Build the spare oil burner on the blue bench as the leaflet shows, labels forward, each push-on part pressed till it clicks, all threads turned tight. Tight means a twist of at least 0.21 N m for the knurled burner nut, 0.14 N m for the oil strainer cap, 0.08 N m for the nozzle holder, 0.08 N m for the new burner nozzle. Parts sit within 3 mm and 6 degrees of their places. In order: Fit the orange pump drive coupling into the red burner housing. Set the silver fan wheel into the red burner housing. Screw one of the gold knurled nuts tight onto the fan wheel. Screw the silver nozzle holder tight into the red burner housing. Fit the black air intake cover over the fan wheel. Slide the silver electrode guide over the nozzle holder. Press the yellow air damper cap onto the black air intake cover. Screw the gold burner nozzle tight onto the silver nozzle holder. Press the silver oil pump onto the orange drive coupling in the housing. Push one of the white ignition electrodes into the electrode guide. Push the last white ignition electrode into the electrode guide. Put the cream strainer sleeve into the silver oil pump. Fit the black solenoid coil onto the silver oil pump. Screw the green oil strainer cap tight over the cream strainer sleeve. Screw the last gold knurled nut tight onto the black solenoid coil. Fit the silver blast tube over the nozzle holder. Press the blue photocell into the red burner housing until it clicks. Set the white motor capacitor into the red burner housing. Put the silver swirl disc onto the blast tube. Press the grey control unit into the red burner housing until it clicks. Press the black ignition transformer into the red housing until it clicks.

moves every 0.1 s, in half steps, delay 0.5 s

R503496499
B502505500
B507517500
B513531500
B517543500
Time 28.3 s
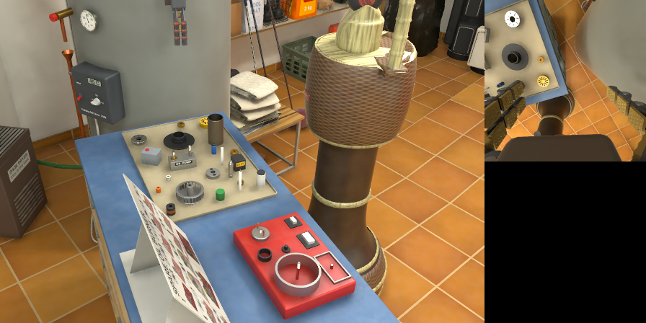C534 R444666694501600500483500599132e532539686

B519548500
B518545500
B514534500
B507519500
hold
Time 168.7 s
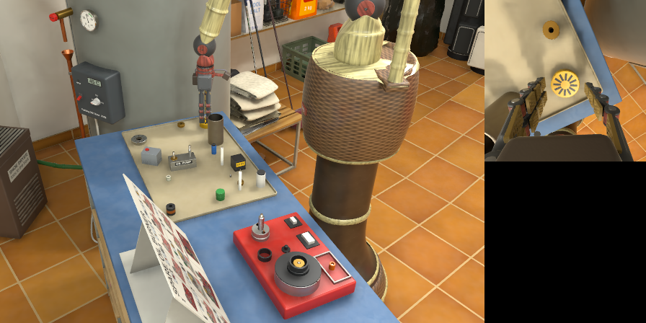C534 R469734671500600500502500600068e513569665

hold
R501496498500500500476
hold
hold
hold
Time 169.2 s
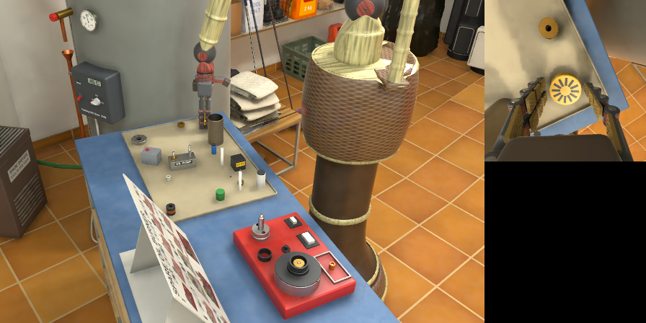C534 R469740671500600500503500600068e511574665

hold
hold
hold
hold
hold
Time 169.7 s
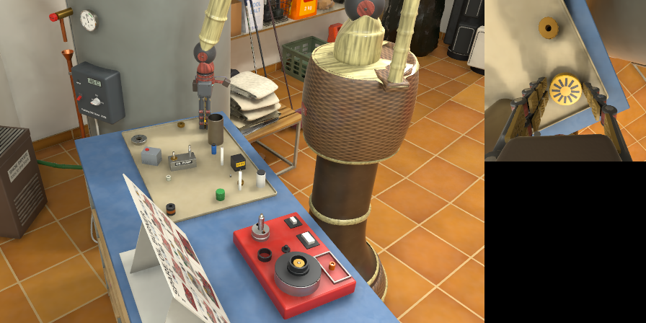C534 R469740671500600500503500600059e511574665

hold
hold
hold
hold
hold
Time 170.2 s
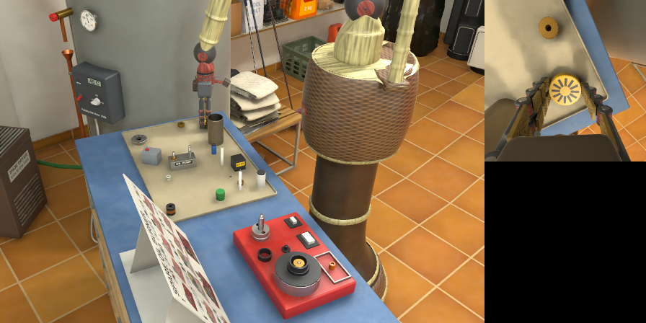C534 R469740671500600500503500600054e511574665

R504496502
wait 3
R503474499
R503446499
R501414498
R505398498
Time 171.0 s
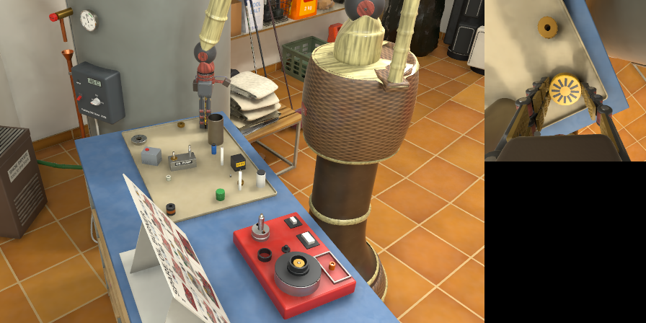C534 R469740671500600500503500600054e511574666

R505396489
R511406474
R520424443
R529436417
R534448399
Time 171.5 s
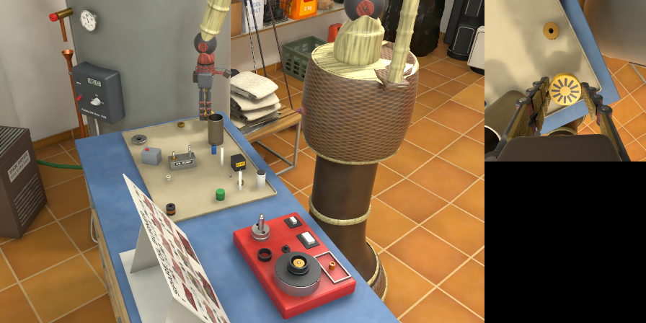C534 R469728671499600500503500600054e514566665

R539456395
R539466393
R540472391
R539476393
R540478391
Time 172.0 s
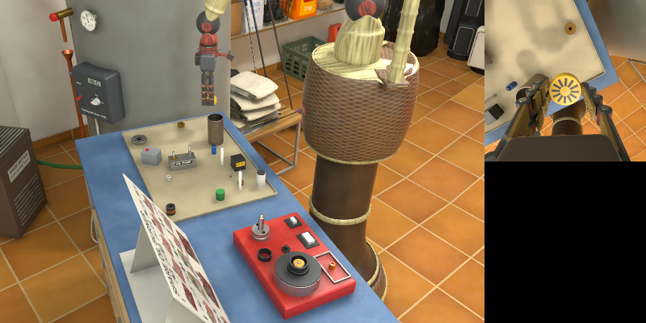C534 R474708659499600500503500600054e526549658

R540478391
R540480391
R538482390
R538484390
R538486390
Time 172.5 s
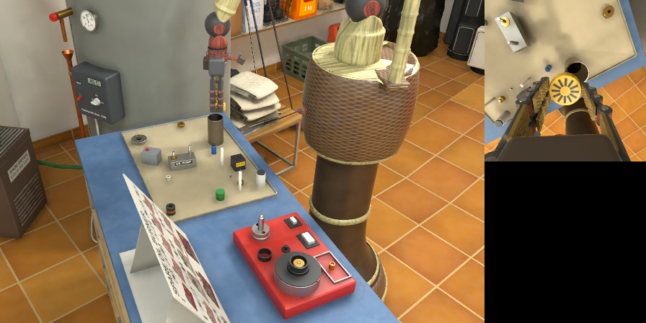C534 R483700632499600501503499600054e535540642

R539486393
R540486391
R538486390
R538490390
R540492391
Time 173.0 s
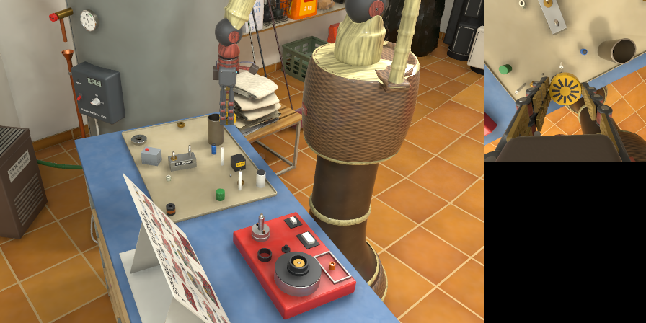C534 R493696603500600501503499600054e543537627

R540492391
R538490390
R538492390
R539494388
R540496391
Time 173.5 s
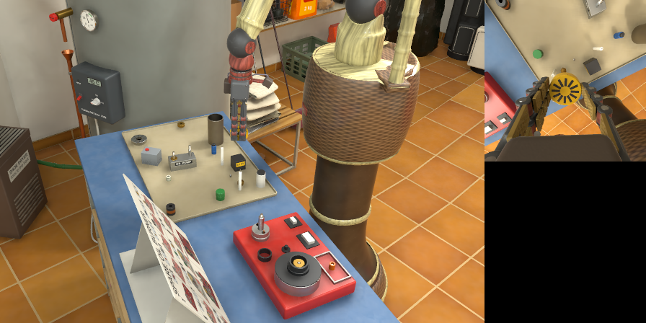C534 R503694576499600501503499600054e550537613

R540494391
R540496391
R540498391
R537498392
R539500393
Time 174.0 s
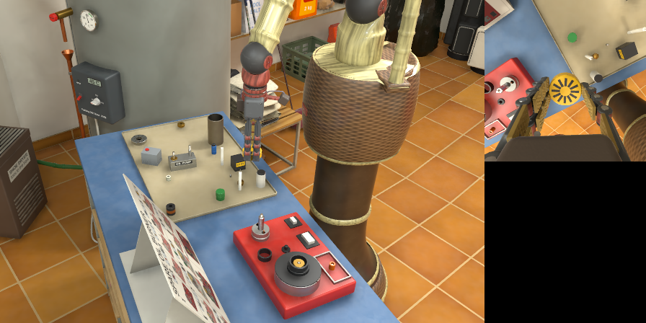C534 R513692547500600501503499600054e555541599

R539502393
R539504393
R539504393
R539508393
R538512395
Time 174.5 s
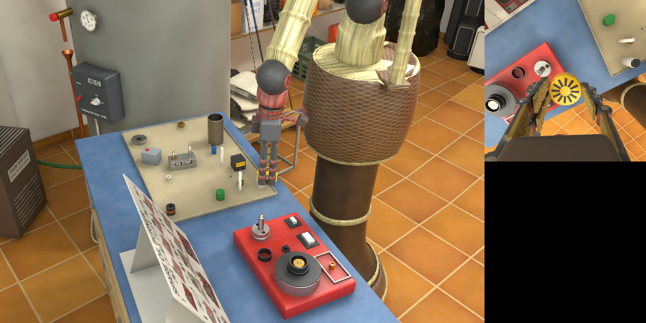C534 R522692519500600501503499600054e561548585

R538518396
R537526398496498500500
R534536406
R526550433497500501500
R517558461
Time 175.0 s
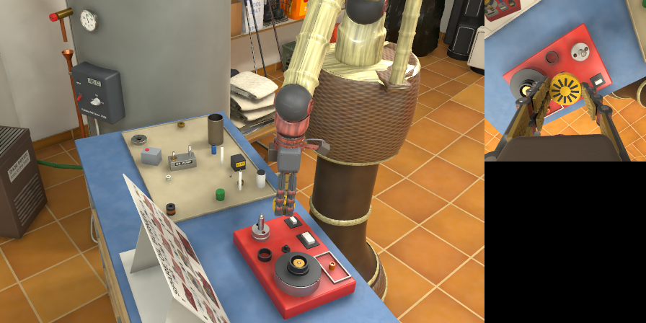C534 R532695491500600501504499600054e566560570

R508554486
R501538498
R500520504
R500504504
hold
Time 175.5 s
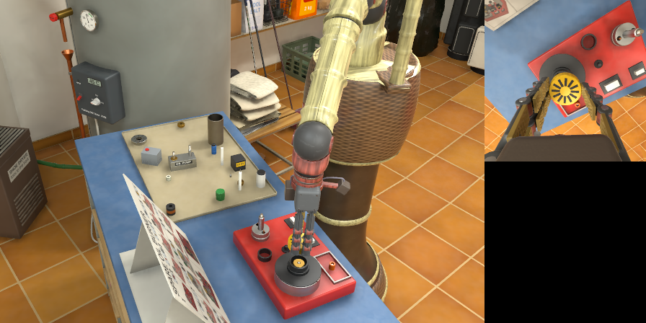C534 R540705468499600501503499600054e570580556

hold
hold
hold
R502496505
R501494507
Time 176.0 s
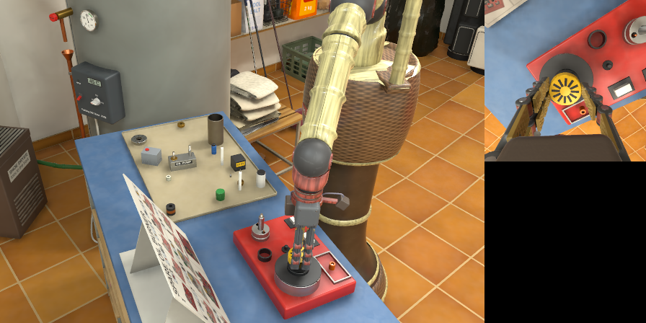C534 R540712467499600500503500600054e570587553

R501494507
hold
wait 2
R503502503
R503508503
R503512503
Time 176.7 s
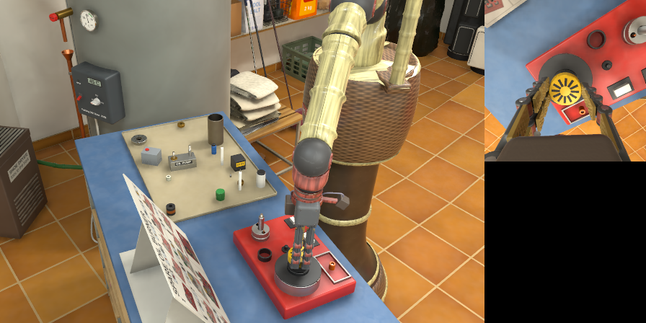C534 R540712467499600500503500600054e570587553

R501510503
hold
hold
hold
hold
R503506503
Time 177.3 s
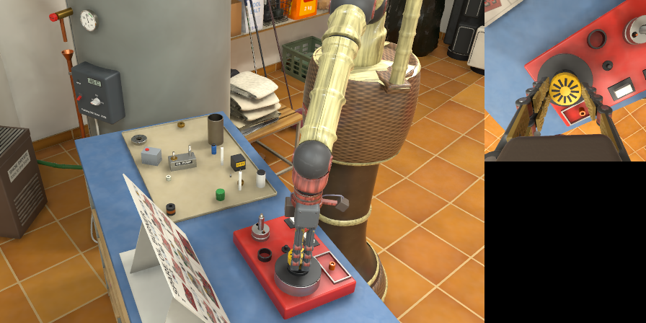C534 R541714467499600500503500600054e569588553

R501514503
R503512503
R501500503
hold
hold
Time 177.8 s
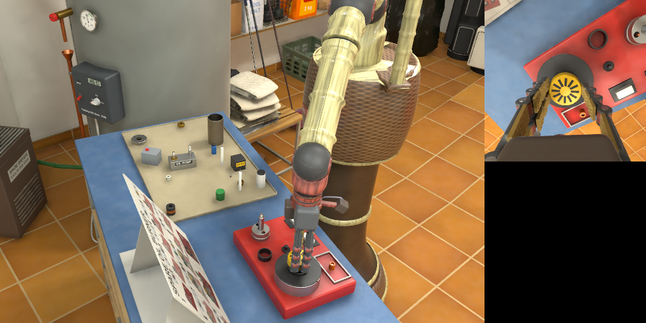C534 R540715467499600500503500600054e569589553

R502508505
R502516505
R502524505
R502530505
hold
hold
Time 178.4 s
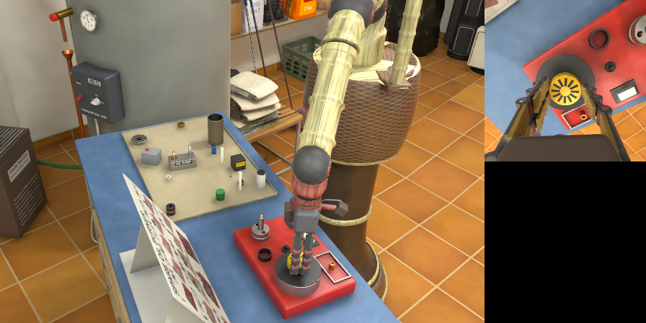C534 R540717467499600500503500600054e569591552

hold
R502518505
R502506505
R502498505
R502490505
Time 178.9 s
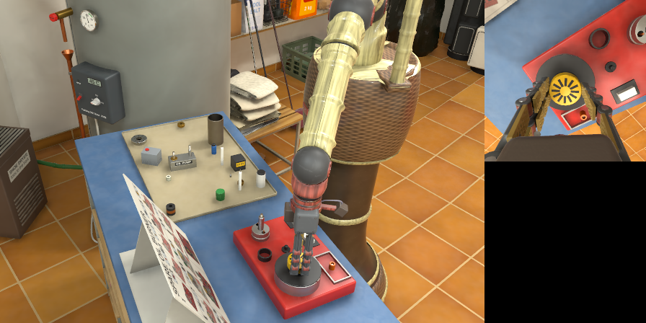C534 R540718467499600500503500600054e569593552

hold
hold
R502490505
hold
hold
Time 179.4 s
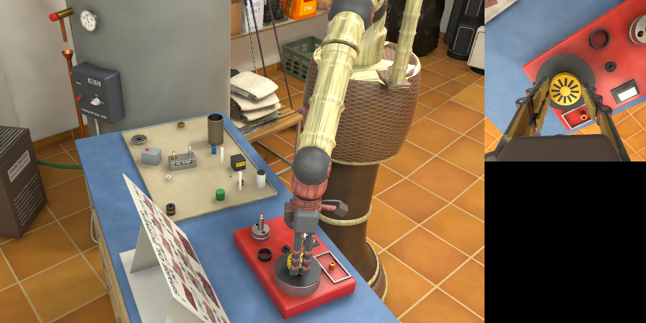C534 R540718467499600500503500600054e569592552

hold
R501500503
R501502503
R502502505
hold
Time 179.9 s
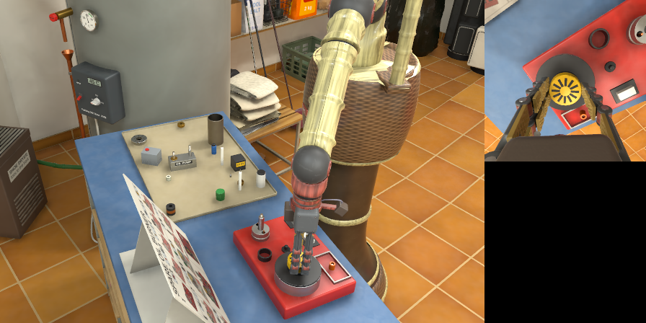C534 R540717467499600500503500600054e569590552

hold
hold
R501498503500500500510
R501498503500500500509
hold
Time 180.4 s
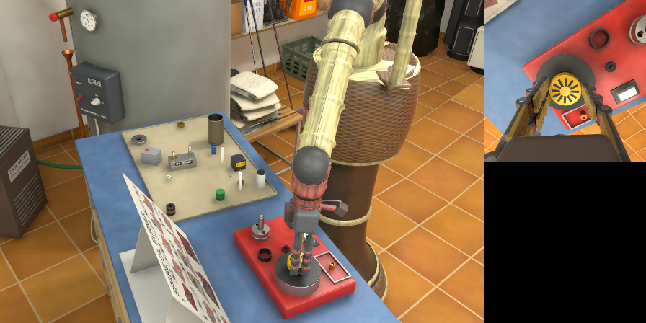C534 R540718467499600500503500600054e569590552

hold
hold
R503494503
hold
hold
hold
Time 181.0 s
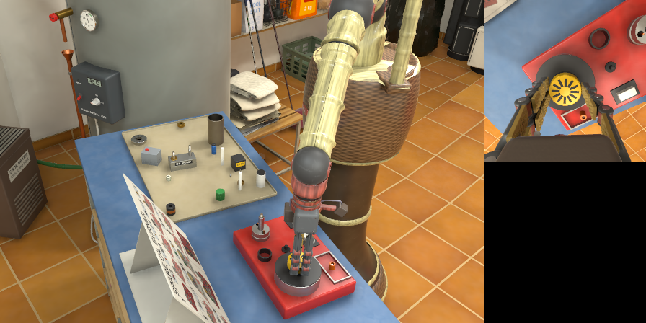C534 R540718467499600500503500600058e569591552

hold
hold
R501476503
R501454507500498500500
R493438525500490500500
R487442551500480500500
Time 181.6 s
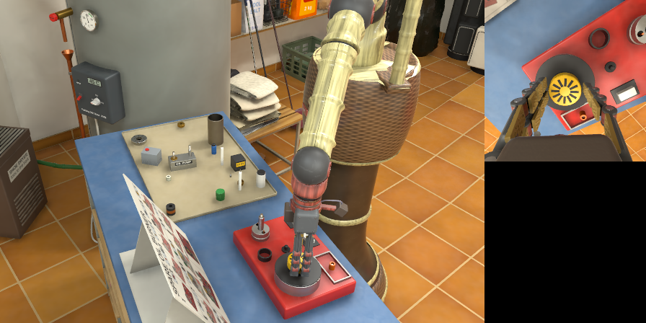C534 R540718467499600500503500600063e569591552

R477454579500462500500
R470464600500448500470
R467478612503440499500
R465486611503436499500
R467494612502436501500
R467498612502436501500
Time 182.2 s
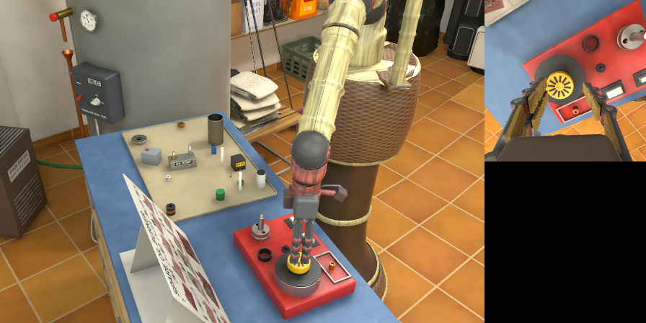C534 R539709472499600500496500600063e569580556

R467500614502436501500
R466502614502436501500
R467506614502436501500
R467508612502436501500
R465510611502434501500
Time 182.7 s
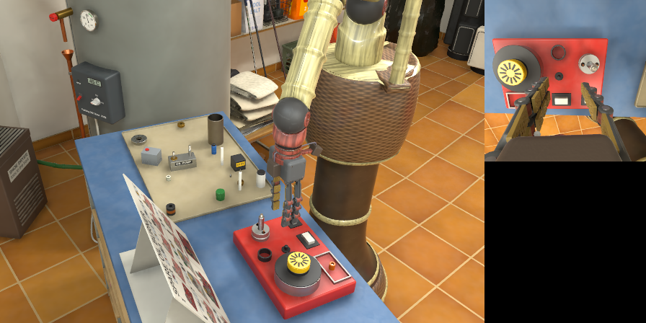C534 R530704498500600499447501585052e564563570

R465514611502434501500
R465518611502436501500
R468520610502436501500
R468524610502436501500
R469528608501436503500
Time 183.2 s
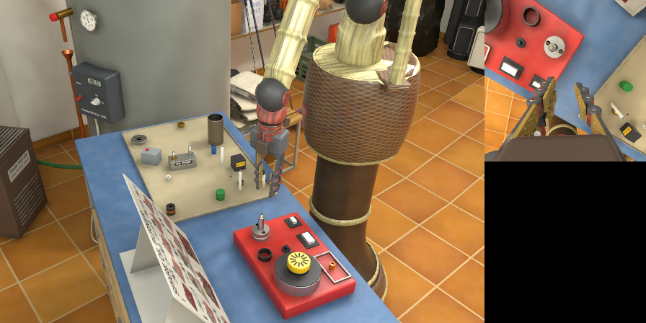C534 R521706527500600499410501543033e557554583

R470538607501436503500
R469544598501440503500
R476558581502452501500
R482564558502466501500
R492560529502482501500
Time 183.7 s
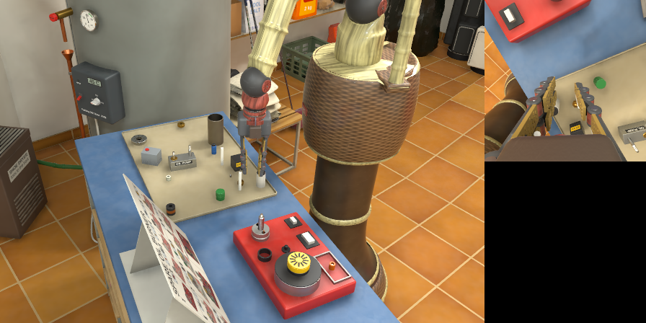C534 R512711554501600500401501488033e549552595

R498544510
R502522501
hold
hold
hold
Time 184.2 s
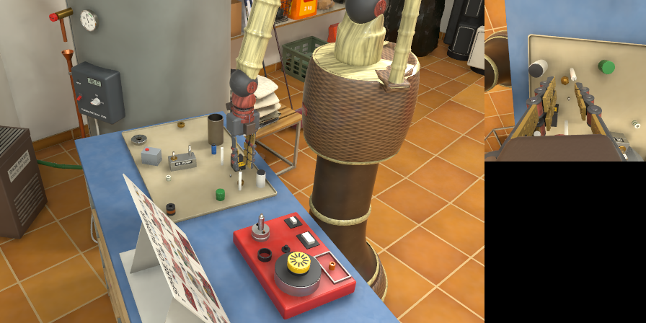C534 R504724576501600500417501445033e537559602

R501512503
R500526500
R502534501
R500532500
R503526503
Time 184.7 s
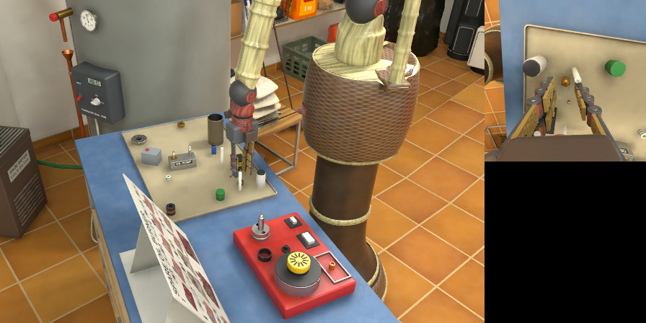C534 R504731577500600500418501442033e535564601

R503518503
R501506503
hold
R501498503
R502498501500500500477
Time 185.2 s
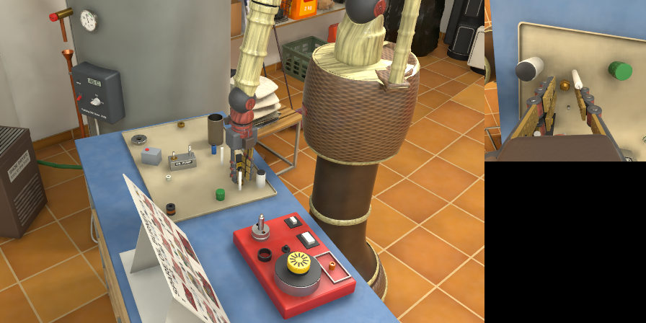C534 R504737577500600501418501443033e533569599

hold
hold
R501496503
hold
hold
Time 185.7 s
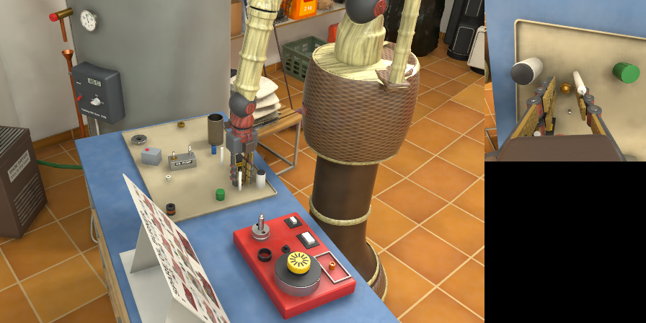C534 R504740577500600500418501443033e532572599

Re484498491
Re484498491
hold
hold
hold
